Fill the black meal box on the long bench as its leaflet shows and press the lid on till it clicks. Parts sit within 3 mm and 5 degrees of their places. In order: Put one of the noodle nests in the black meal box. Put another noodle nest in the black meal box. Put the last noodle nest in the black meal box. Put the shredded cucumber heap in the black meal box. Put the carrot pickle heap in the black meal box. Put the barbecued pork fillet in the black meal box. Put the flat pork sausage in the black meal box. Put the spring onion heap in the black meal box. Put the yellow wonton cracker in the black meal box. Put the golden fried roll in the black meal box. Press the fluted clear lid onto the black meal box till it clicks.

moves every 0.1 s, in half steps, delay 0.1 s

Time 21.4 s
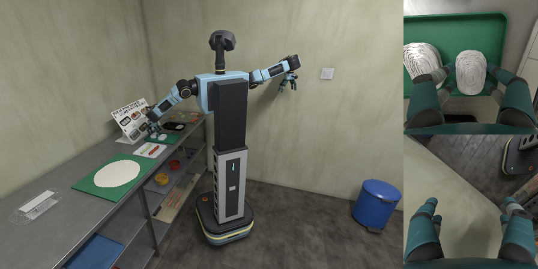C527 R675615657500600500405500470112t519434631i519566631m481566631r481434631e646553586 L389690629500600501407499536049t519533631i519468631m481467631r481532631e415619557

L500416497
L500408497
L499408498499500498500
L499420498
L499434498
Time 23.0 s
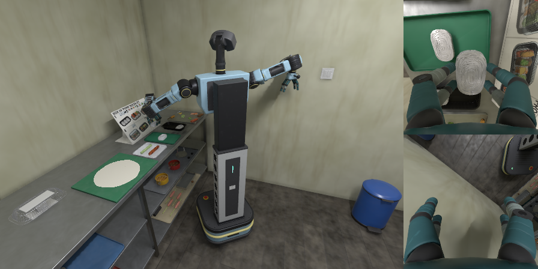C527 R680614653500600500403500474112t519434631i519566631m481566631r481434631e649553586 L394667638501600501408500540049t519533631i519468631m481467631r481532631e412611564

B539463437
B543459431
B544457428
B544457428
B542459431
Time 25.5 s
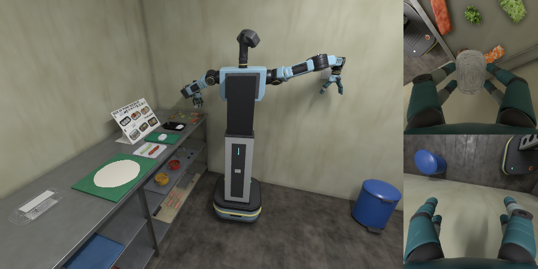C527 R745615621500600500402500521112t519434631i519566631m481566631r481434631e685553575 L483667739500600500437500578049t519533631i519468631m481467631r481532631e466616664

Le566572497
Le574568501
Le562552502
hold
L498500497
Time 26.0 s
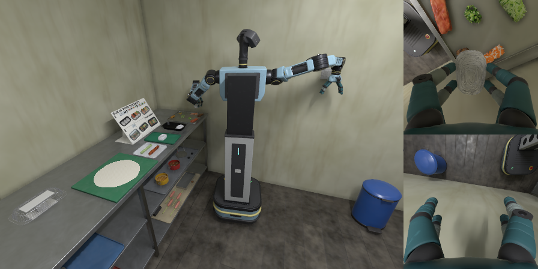C527 R745615621500600500402500521112t519434631i519566631m481566631r481434631e685553575 L483667739501600500437500578049t519533631i519468631m481467631r481532631e478628664

hold
hold
hold
L481502482501496502500e480496480
L460504465502492503500e451484457
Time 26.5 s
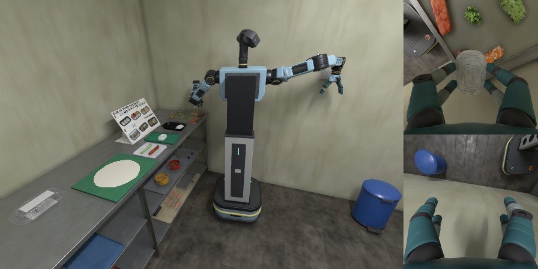C527 R745615621500600500402500521112t519434631i519566631m481566631r481434631e685553575 L483667739500600500437500578049t519533631i519468631m481467631r481532631e479628664

L433506440505488504500e423470428
L417506426506484505500e417464410
L407506413508482507500e434472399
L403508411508482507500
L402508409506482508500
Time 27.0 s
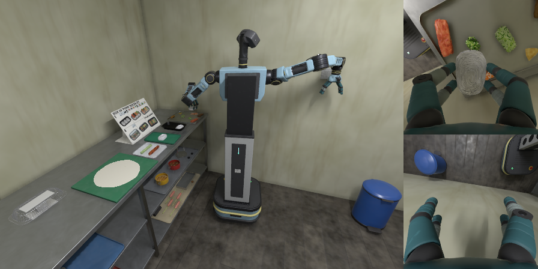C527 R745615621500600500402500521112t519434631i519566631m481566631r481434631e685553575 L466669724496600505429494570049t519533631i519468631m481467631r481532631e465623645

L399508409506482508500
L397508407505480509500
L397510407505480509500
L396510409505480509500
L395512407504480512500
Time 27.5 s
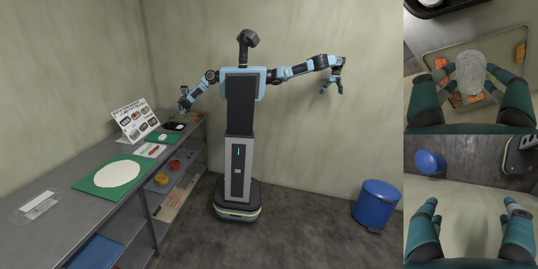C527 R745615621500600500402500521112t519434631i519566631m481566631r481434631e685553575 L448670707491599509421487560049t519533631i519468631m481467631r481532631e463622629

L397512407504480512500
L397512407504480512500e522502437
L397516407503480510500
L400520411503480510500
L410530418503480510500
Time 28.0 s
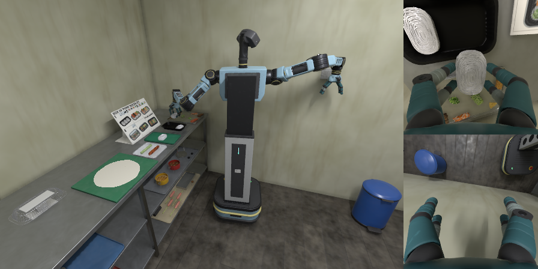C527 R745615621500600500402500521112t519434631i519566631m481566631r481434631e685553575 L425673687482598511414479547049t519533631i519468631m481467631r481532631e467622612

L422538426503482508500
L441546444503486508500
L461546462502488506500
L481536479
L493522491
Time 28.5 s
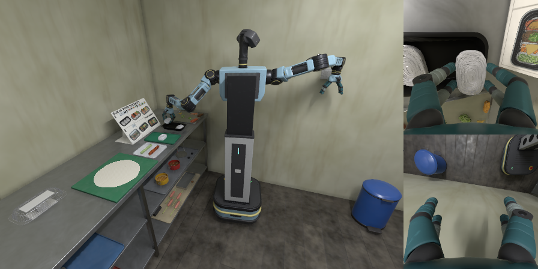C527 R745615621500600500402500521112t519434631i519566631m481566631r481434631e685553575 L413681676476597511411474538049t519533631i519468631m481467631r481532631e470623608

hold
hold
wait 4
L500500503
hold
hold
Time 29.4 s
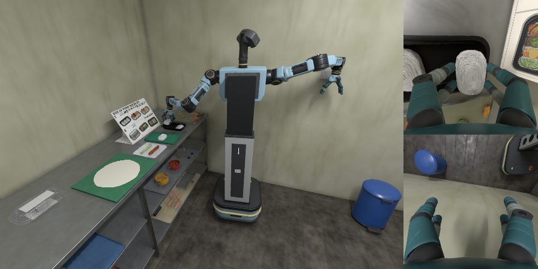C527 R745615621500600500402500521112t519434631i519566631m481566631r481434631e685553575 L413682676476596511411474537049t519533631i519468631m481467631r481532631e470623609

hold
L503514500
L504526499
L504538499
L502542499
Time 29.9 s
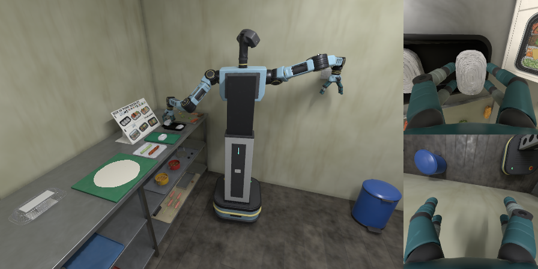C527 R745615621500600500402500521112t519434631i519566631m481566631r481434631e685553575 L413685676476596511411474537049t519533631i519468631m481467631r481532631e471624609

L500536500
L500528500t500493499i500512498m500512498r500488498
L500516500t500498500i500504500m500504500r500496500
Lt500501500i500499500m500499500r500501500
Lt500503500i500497500m500497500r500503500
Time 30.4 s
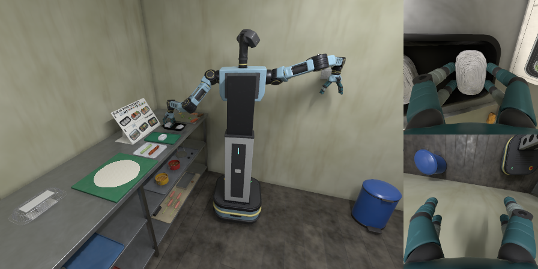C527 R745615621500600500402500521112t519434631i519566631m481566631r481434631e685553575 L413690676476597511411474538051t519534631i519467631m481466631r481533631e471625610

Lt500504500i500496500m500496500r500504500
hold
Li500497500r500503500
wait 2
L496498501
L492496503
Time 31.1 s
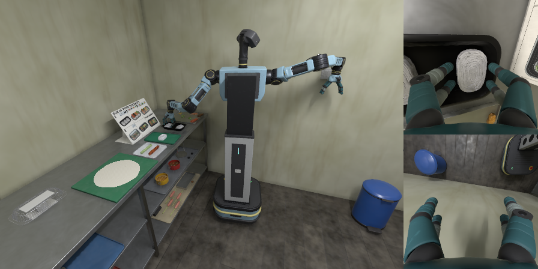C527 R745615621500600500402500521112t519434631i519566631m481566631r481434631e685553575 L413690676476596511411474537060t519538631i519462631m481462631r481538631e471625610

hold
hold
hold
hold
L500474500500498500500
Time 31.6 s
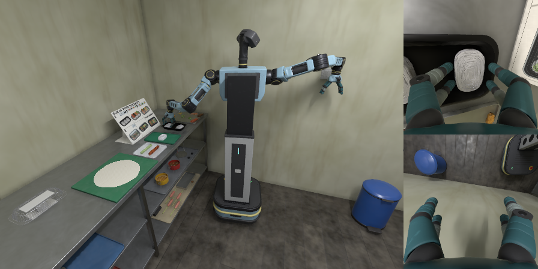C527 R745615621500600500402500521112t519434631i519566631m481566631r481434631e685553575 L412690676476597511411474537060t519538631i519462631m481462631r481538631e471625611

L499450498500494500500
L498438491499482498500
L498440481498468494500t500506500i500494500m500494500r500506500
L497450467497458492500t500515500i500486500m500485500r500514500
L494460457498454491500
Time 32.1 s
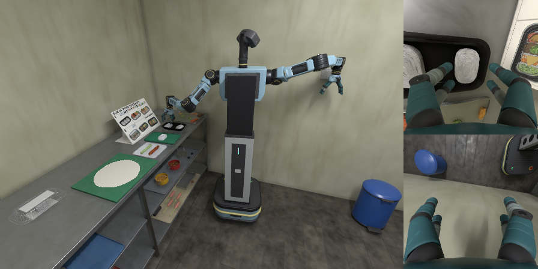C527 R745615621500600500402500521112t519434631i519566631m481566631r481434631e685553575 L412679674477597507406476524072t519545631i519456631m481456631r481544631e470623609

L494470447498452491500t500508500r500509500
L495478441498452491500e514508489
L495484438498452491500
L494490437499452493500
L492494435499450493500
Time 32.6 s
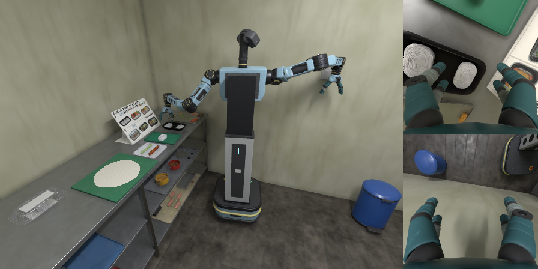C527 R745615621500600500402500521112t519434631i519566631m481566631r481434631e685553575 L411674663481598500402481494088t519553631i519448631m481448631r481552631e472624607

L492496435499450493500
L492498435501452492500
L494500437501452492500e509498483
L494500437502452493500e506490475
L494500437502452493500e507490477
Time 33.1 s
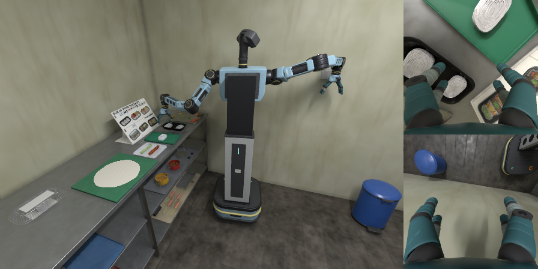C527 R745615621500600500402500521112t519434631i519566631m481566631r481434631e685553575 L410674648488599495410487457088t519553631i519448631m481447631r481552631e475624603

L492500435502452493500
L492502435504452492500
L494504437505452494500
L494504437505452494500
L494506437505452496500
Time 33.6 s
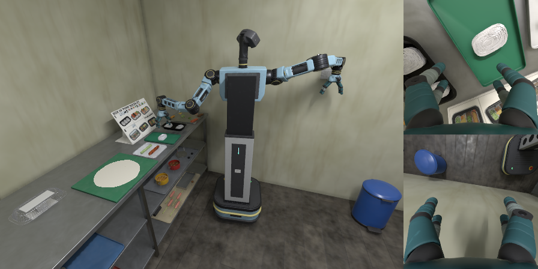C527 R745615621500600500402500521112t519434631i519566631m481566631r481434631e685553575 L409674636494600495428492431088t519553631i519448631m481447631r481552631e477624600

L494510434505452496500
L494514437505452496500
L495518438505452496500
L495526448505454496500
L495532458505458496500
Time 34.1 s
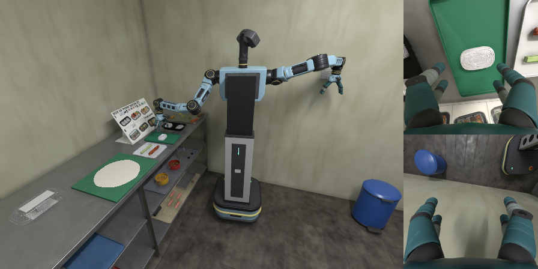C527 R745615621500600500402500521112t519434631i519566631m481566631r481434631e685553575 L408677622499600498458498409088t519553631i519448631m481447631r481552631e481625598

L498528474503470498500
hold
hold
hold
hold
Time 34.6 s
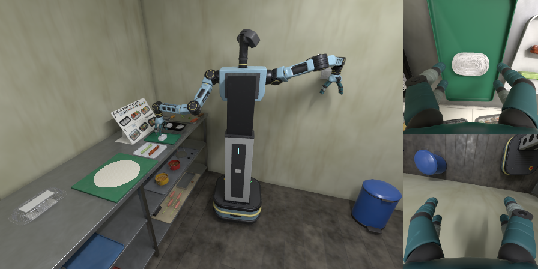C527 R745615621500600500402500521112t519434631i519566631m481566631r481434631e685553575 L408680618500600500470500405088t519553631i519448631m481447631r481552631e481626599

L498516501
L498532501
L498546501
L501552502e504514515
L501546502e504514515
L501538502
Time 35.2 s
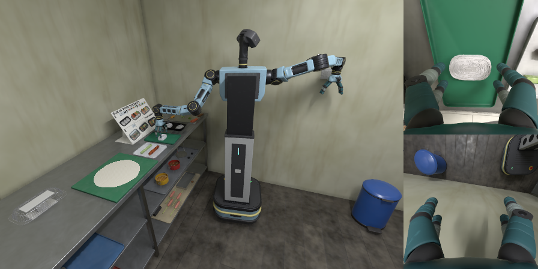C527 R745615621500600500402500521112t519434631i519566631m481566631r481434631e685553575 L408688618500600500470500405088t519553631i519448631m481447631r481552631e482628601

L500524500
hold
hold
Lt500494500i500506500m500506500r500495500
Lt500498500i500502500m500502500r500499500
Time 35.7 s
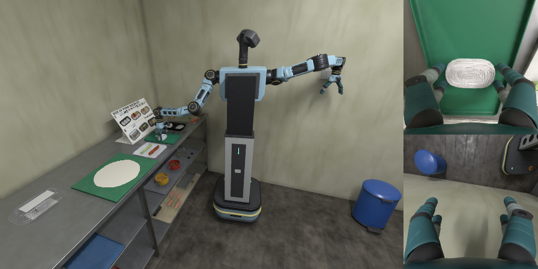C527 R745615621500600500402500521112t519434631i519566631m481566631r481434631e685553575 L408692618500600500470500405088t519553631i519448631m481447631r481552631e482629602

Lt500494501i500509501m500508501r500492501
Lt500490501i500515501m500515501r500485501
Lt500487500i500519500m500519500r500481500
Lm500517500
hold
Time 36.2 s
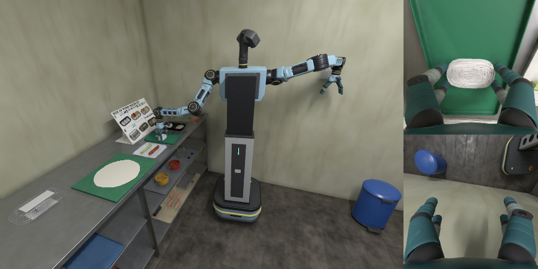C527 R745615621500600500402500521112t519434631i519566631m481566631r481434631e685553575 L408692618500600500470500405076t519546631i519454632m481454632r481546632e482629602

Lt500491500
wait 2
L500474503
L502448506500502500500
L508422527
L519412554500504500500e495482481
L530424588502506499500e494488492
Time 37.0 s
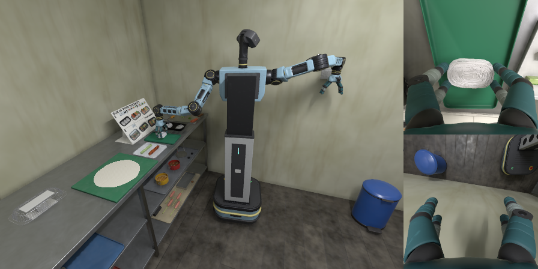C527 R745615621500600500402500521112t519434631i519566631m481566631r481434631e685553575 L409683621499600500470500405075t519546631i519454632m481455632r481545632e482627599

L540446613502508499500e487490500
L544470628502508499500e481496512
L547486636500508497500e477500523
L549496637e470496526
L550502636502506499500e468498537
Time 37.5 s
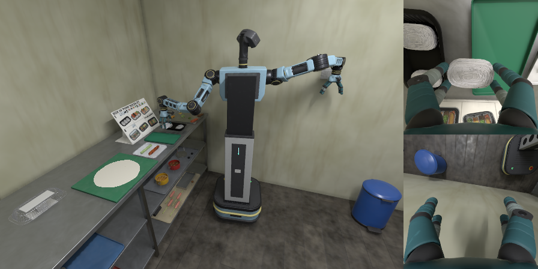C527 R745615621500600500402500521112t519434631i519566631m481566631r481434631e685553575 L416674641499600500465499406075t519546631i519454632m481455632r481545632e480626600

L546508627502506499500e468498540
L541516615502506499500e467494539
L532528589502506499500e473496534
L522534564
L514528537
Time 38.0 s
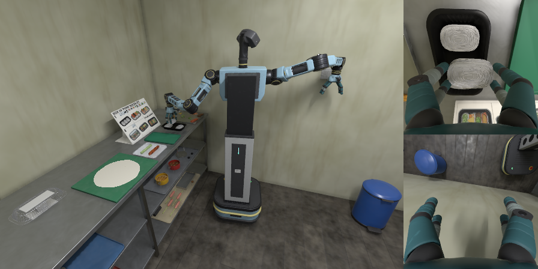C527 R745615621500600500402500521112t519434631i519566631m481566631r481434631e685553575 L425676666499600499462499408075t519546631i519454632m481455632r481545632e473625607

hold
hold
hold
hold
L497514500
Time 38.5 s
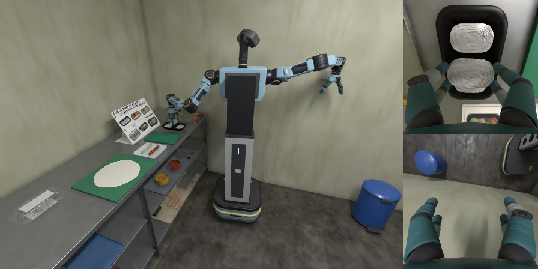C527 R745615621500600500402500521112t519434631i519566631m481566631r481434631e685553575 L426680670500600500461500408075t519546631i519454632m481455632r481545632e472626610

L496528501
L497538500
L497540500502500499500
L499536498
L500528500t500493500i500512500m500511500r500489500
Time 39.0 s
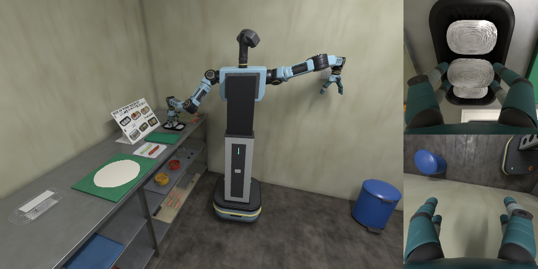C527 R745615621500600500402500521112t519434631i519566631m481566631r481434631e685553575 L426687670500600500461500408075t519546631i519454632m481455632r481545632e473627611

L500518500t500498500i500504500m500504500r500496500
Lt500501500i500499500m500499500r500501500
Lt500503500i500497500m500497500r500503500
Lt500503500i500497500m500497500r500503500
hold
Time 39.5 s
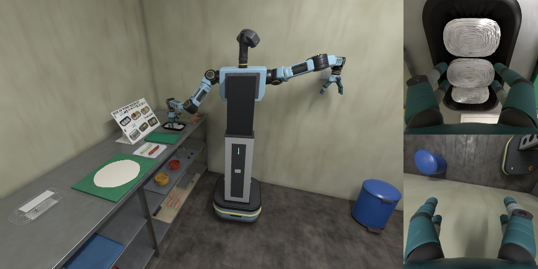C527 R745615621500600500402500521112t519434631i519566631m481566631r481434631e685553575 L426689670500600501461501408081t519549631i519451631m481452632r481548632e474627611

Lt500502500i500499500m500499500r500501500
Lm500501500
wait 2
L491490505498500497500t500489500i500510499m500509499r500490499
L482482509496500495500
L467484516494500489500t500498500i500502500m500501500r500498500
L456492519492500483500t500494500i500510500m500510500r500490500
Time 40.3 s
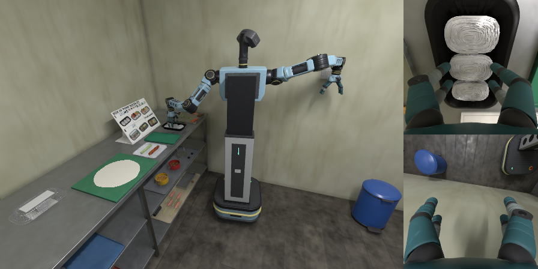C527 R745615621500600500402500521112t519434631i519566631m481566631r481434631e685553575 L424687671503600499461500408066t519541631i519459631m481458631r481542631e471626614

L449498522491500482500t500497500i500504500m500504500r500496500
L446498525491500482500t500492499i500510499m500510499r500490499
L446498525491500482500t500501500i500499500m500499500r500501500
L447498523492500483500t500502500i500497500
L455500520494500489500m500496500r500504500
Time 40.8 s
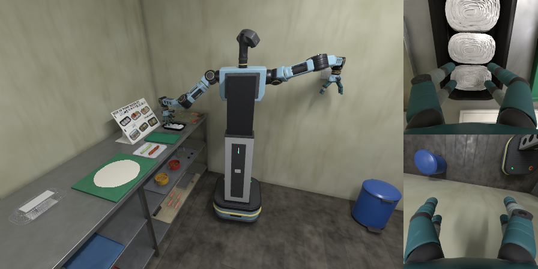C527 R745615621500600500402500521112t519434631i519566631m481566631r481434631e685553575 L413687676517598493461500408058t519538631i519463631m481463631r481536631e461619631

L463500514
L475504507
L487506503
L496508501
L499510498
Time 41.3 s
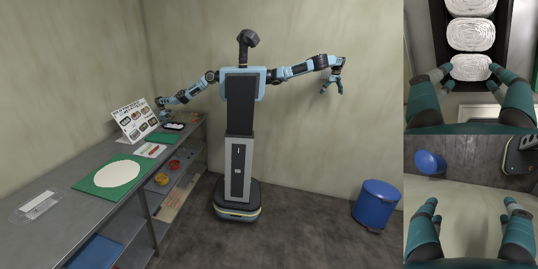C527 R745615621500600500402500521112t519434631i519566631m481566631r481434631e685553575 L408687678519598491461500408061t519539631i519461631m481461631r481538631e458615640

L500510500
L500510500
L502508499
hold
L504504495r500501500
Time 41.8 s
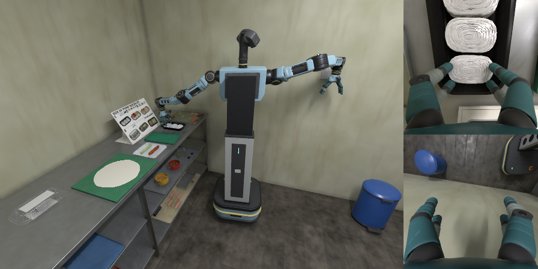C527 R745615621500600500402500521112t519434631i519566631m481566631r481434631e685553575 L409689678519598492461500408061t519539631i519461631m481462631r481538631e458616640

hold
hold
hold
hold
L502476499
L504452502500504500500
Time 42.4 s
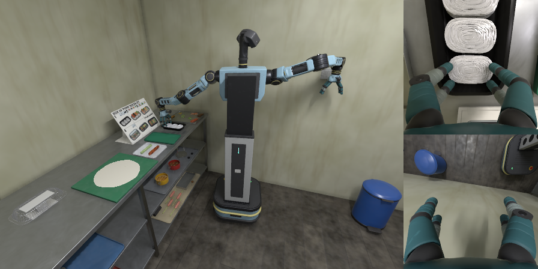C527 R745615621500600500402500521112t519434631i519566631m481566631r481434631e685553575 L409689678519598492461500408061t519539631i519461631m481461631r481539631e458616639

L512432519501518502500
L522428538502532503500t500495500i500505500m500505500r500495500
L535440561504542505500e498500501
L545458577504546505500t500495500i500505500m500505500r500495500
L550474587505546506500t500499500i500502500m500502500r500498500
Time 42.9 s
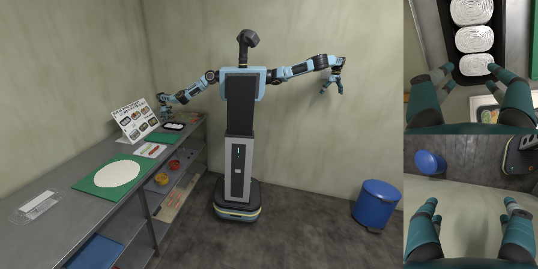C527 R745615621500600500402500521112t519434631i519566631m481566631r481434631e685553575 L412678683515598490448500415055t519535631i519464631m481464631r481536631e458615635

L550484590505546506500t500495499i500508499m500508499r500492499
L551492592506546505500t500498500i500503500m500503500r500497500
L551496592508548504500t500493499i500509499m500509499r500491499
L551498592508548504500t500501500i500498500m500498500r500501500
L551498592510548503500
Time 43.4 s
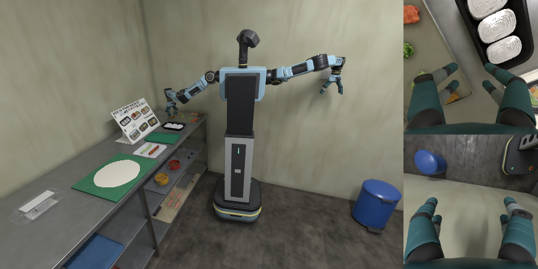C527 R745615621500600500402500521112t519434631i519566631m481566631r481434631e685553575 L423674703507599490421499439040t519529630i519472631m481472631r481528630e458614644

L551500592510546503500e513498556
L551502592508546501500e518500559
L551504592510546503500e524502563
L548508592510548503500e528502565
L549518589511548501500
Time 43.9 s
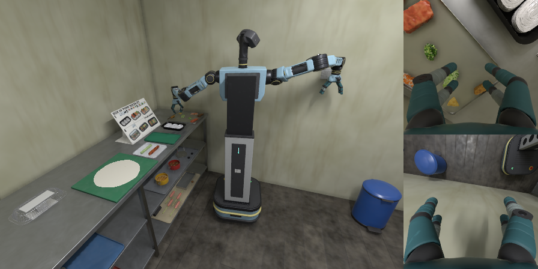C527 R745615621500600500402500521112t519434631i519566631m481566631r481434631e685553575 L432675720502600493406500465047t519532631i519468631m481468631r481531631e460614654

L544530582510546500500
L535540564510540500500
L524544544508534501500
L513534523506522501500
hold
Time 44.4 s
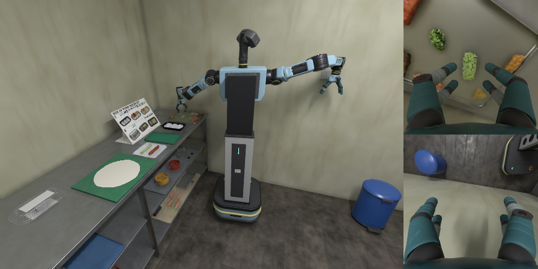C527 R745615622500600500402500521112t519434631i519566631m481566631r481434631e685553575 L441681736501600498400500495047t519532631i519468631m481468631r481531631e467615666

hold
hold
hold
hold
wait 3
L499500496
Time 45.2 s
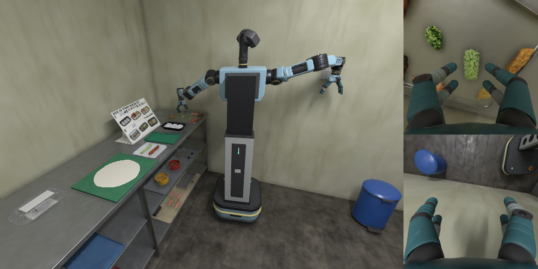C527 R745615621500600500402500521112t519434631i519566631m481566631r481434631e685553575 L441683737500600499400500500047t519532631i519468631m481468631r481531631e468615667

hold
hold
hold
L497514500
L497528502503502500500
L497544502
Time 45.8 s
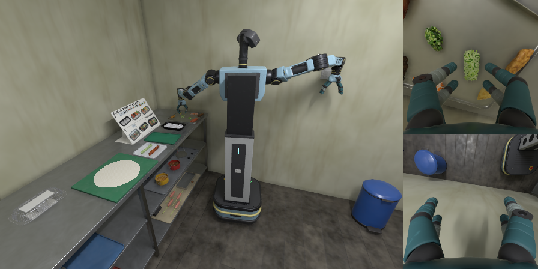C527 R745615621500600500402500521112t519434631i519566631m481566631r481434631e685553575 L441684737500600499400500500047t519532631i519468631m481468631r481531631e469616668

L498550501
L498544501
L499536498
hold
L499510498
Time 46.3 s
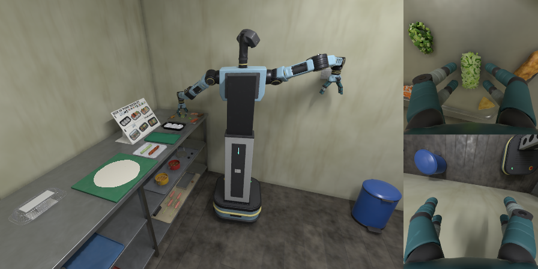C527 R745615622500600500402500521112t519434631i519566631m481566631r481434631e685553575 L441693738501600500400501501047t519532631i519468631m481468631r481531631e472616671

hold
Lt500495501i500506501m500506501r500495501
Lt500488501i500512501m500512501r500489501
Lt500496500i500503500m500502500r500498500
Lt500495498i500508498m500507498r500493498
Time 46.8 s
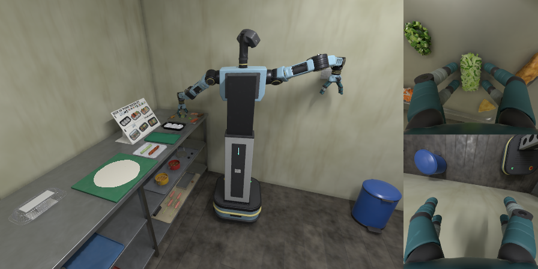C527 R745615621500600500402500521112t519434631i519566631m481566631r481434631e685553575 L441694738500600500400500501039t519528631i519472631m481473631r481527631e473616672

Lt500493498i500512497m500512497r500488497
Lt500491498i500514496m500514496r500486496
hold
Li500512497r500488497
Li500511497
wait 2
L499480498
L498454494500502500500
